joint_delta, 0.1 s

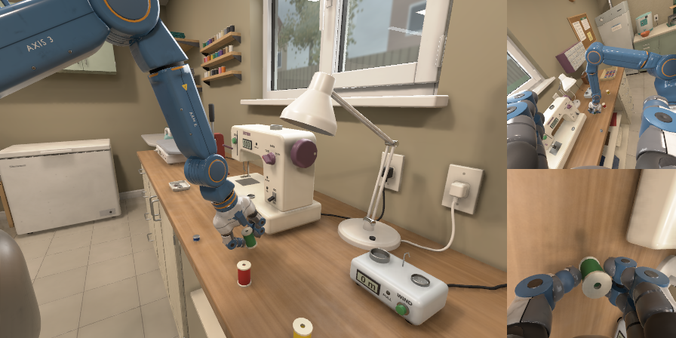R joints 18 43 -27 111 -14 -12 18, 443 -479 58, 39 -27 -88, 67 -57 48, 23, tips 0 -23 115, 15 23 117, -15 22 117. L joints 26 19 35 86 49 91 -30, 410 60 583, -27 -95 -16, -87 31 -38, 115, tips 0 72 116, 15 -71 117, -15 -71 117. Torso joints 302. Camera -104 -659 388, 93 27 -26, 28 -96 -1

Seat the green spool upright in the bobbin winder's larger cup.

R571464542464459539495485t500503499i500498499m500497499
